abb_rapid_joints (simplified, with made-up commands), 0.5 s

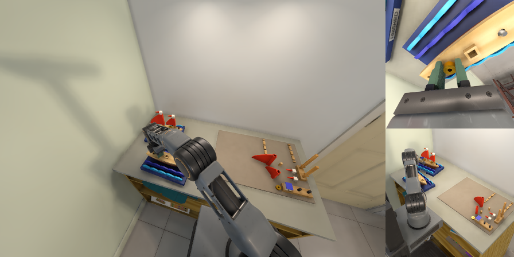R joints -58 57 62 0 60 90, 379 501 908, 0 0 -100, -54 -84 0, 24. Torso joints 526. Base. Camera 18 189 1556, 67 19 -71, 27 -96 0
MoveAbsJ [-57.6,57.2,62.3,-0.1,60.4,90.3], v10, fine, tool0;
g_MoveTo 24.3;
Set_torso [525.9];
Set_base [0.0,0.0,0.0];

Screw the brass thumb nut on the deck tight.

MoveAbsJ [-57.6,57.4,62.0,-0.2,60.6,156.8], v10, fine, tool0;
g_MoveTo 0.3;
Set_base [-0.1,0.0,0.0];
